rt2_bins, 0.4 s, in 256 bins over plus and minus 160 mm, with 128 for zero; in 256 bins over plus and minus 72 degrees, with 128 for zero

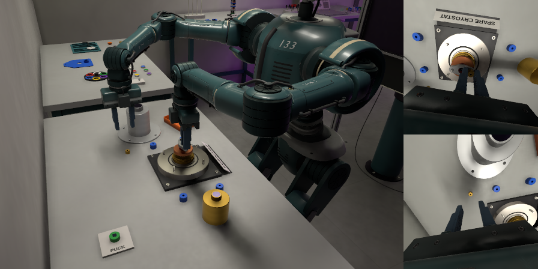R 536 -148 108, 0 1 -100, -100 -1 0, 37. L 394 12 101, 0 0 -100, 10 99 0, 15. Base. Camera 676 739 593, -36 -78 -51, -91 40 2

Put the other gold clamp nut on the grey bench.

0 128 128 128 128 128 128 170 128 128 128 128 128 206 255 128 128 128
